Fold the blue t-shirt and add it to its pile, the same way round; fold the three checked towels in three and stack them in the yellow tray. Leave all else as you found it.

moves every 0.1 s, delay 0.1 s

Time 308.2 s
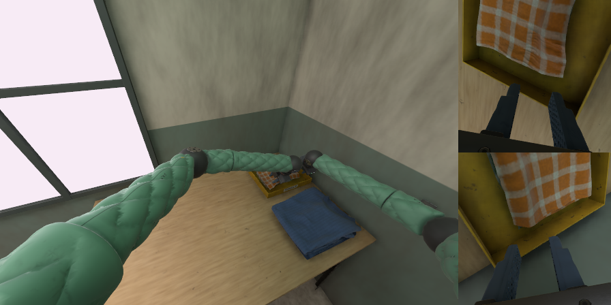C536 R615680451509584554466452581037e651614303 L562680428473587541534548419038e463597362 E508535

R483452484503499502507 L483452484503500502507e482480507
R484450486503499502500 L484451485502500501500e485478507
R488450488502500502513 L487450487502500500513e487477506
R492450489 L489449488e489478505
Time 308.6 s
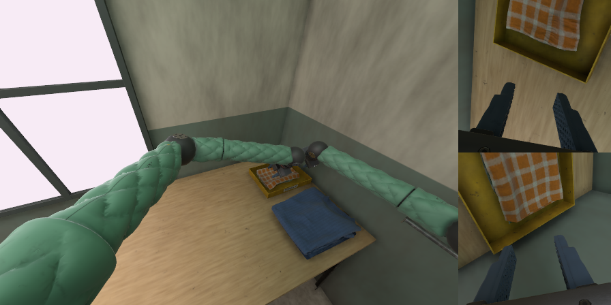C536 R609659445506582557466447578054e659608298 L557659422473585545534552422054e452585367 E508535

R493447490500499501514 L490448489501501499514e490478505
R494448491 L491449490501501498500e490478504
R494447491499499501514 L491447491501501498514
R494447492 L493447491500501498500
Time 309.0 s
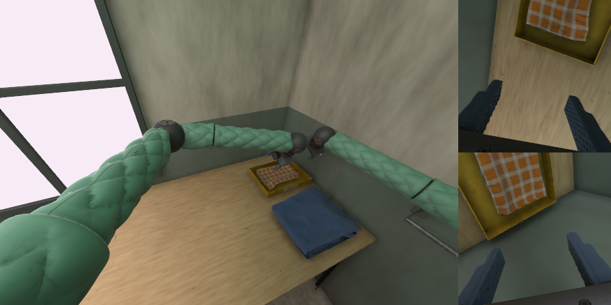C536 R607637441504582558467447578081e663600297 L553637418475585547534553422081e444573369 E508535

R495448493500500501511 L493449492500501498510
R497450495500500501500e499482509 L495450494501501498500e496479501
R498456496499499501504 L496457495501501499504e500480501
R499466498e496490509 L497467497
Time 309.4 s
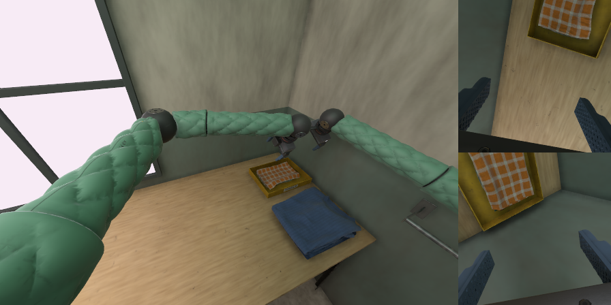C536 R606616438503582557467447578100e666592298 L552616415478585549534553422100e438563370 E508535

R498479498e495493508 L498479498500501499500e503496500
R499487499 L499487499
R498498498
hold
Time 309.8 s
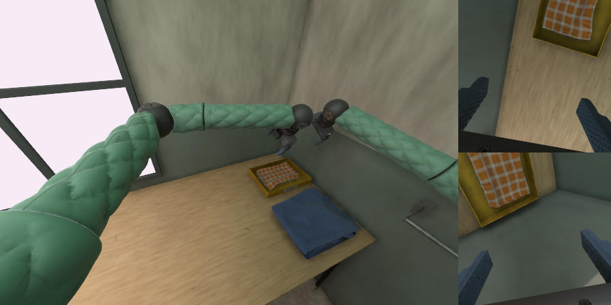C536 R605609438502582556467447578100e666588299 L551609415480585549533553422100e436558370 E508535

hold
hold
hold
hold
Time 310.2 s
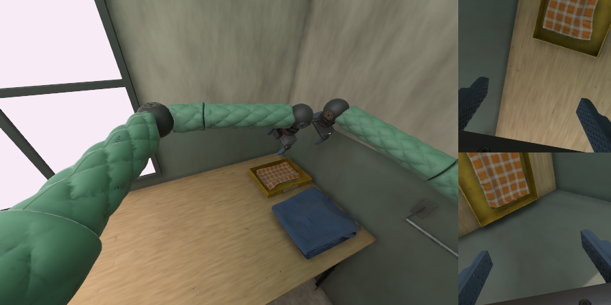C536 R605609438502582557467447578100e666588299 L551609415480585549533553422100e436558370 E508535

hold
hold
hold
hold
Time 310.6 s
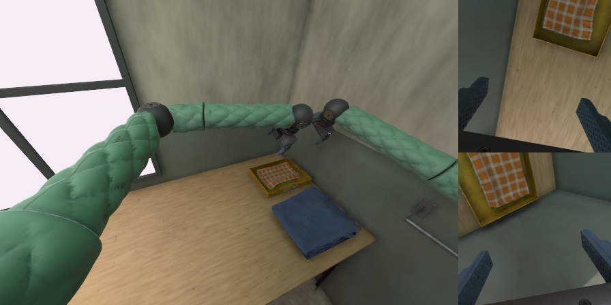C536 R605609438502582557467447578100e666588299 L551609415480585549533553422100e436558370 E508535

done
